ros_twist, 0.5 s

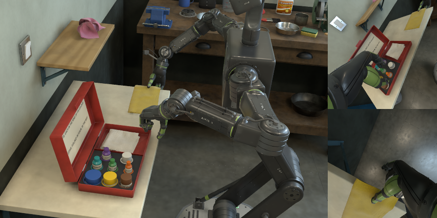R 442 -367 800, 25 86 -44, 5 -46 -89, 96, tips 15 -11 123, 23 101 126, 6 102 126, -10 40 66, -21 39 59. L 338 337 1055, 8 -6 -100, -78 62 -10, 39, tips 15 -20 125, 23 -74 125, 6 -74 125, -10 -40 66, -22 -40 59. Base. Camera 210 1626 1965, 6 -84 -53, -99 -10 5

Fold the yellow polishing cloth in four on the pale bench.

right_twist: {linear: {x: 0.001, y: 0.006, z: 0.029}, angular: {x: 0.11, y: 0.01, z: 0.00}}
right_gripper: {position: 0.084}
right_thumb: {thumb_x: 0.000, thumb_y: 0.009, thumb_z: 0.001}
right_index: {index_x: 0.000, index_y: -0.006, index_z: 0.000}
right_middle: {middle_x: 0.000, middle_y: -0.010, middle_z: 0.000}
right_ring: {ring_x: -0.002, ring_y: 0.000, ring_z: 0.000}
right_little: {little_x: 0.000, little_y: 0.002, little_z: 0.000}
left_twist: {linear: {x: 0.000, y: 0.000, z: 0.000}, angular: {x: 0.00, y: 0.00, z: 0.00}}
left_gripper: {position: 0.040}
left_thumb: {thumb_x: 0.000, thumb_y: 0.000, thumb_z: 0.000}
left_index: {index_x: 0.000, index_y: 0.000, index_z: 0.000}
left_middle: {middle_x: 0.000, middle_y: 0.000, middle_z: 0.000}
left_ring: {ring_x: 0.000, ring_y: 0.000, ring_z: 0.000}
left_little: {little_x: 0.000, little_y: 0.000, little_z: 0.000}
cmd_vel: {linear: {x: 0.000, y: 0.000}, angular: {z: 0.000}}
